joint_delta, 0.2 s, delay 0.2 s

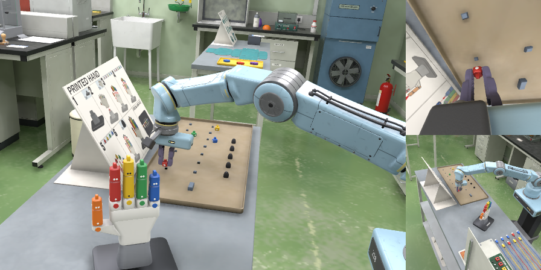R joints 17 69 -16 41 -6 81 39, 730 -262 938, 5 1 -100, -100 0 -5, 15. Torso joints 582. Base. Camera 462 742 1430, 15 -92 -37, -98 -18 7

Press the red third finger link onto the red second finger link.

R396395461633522483668485 B500500500
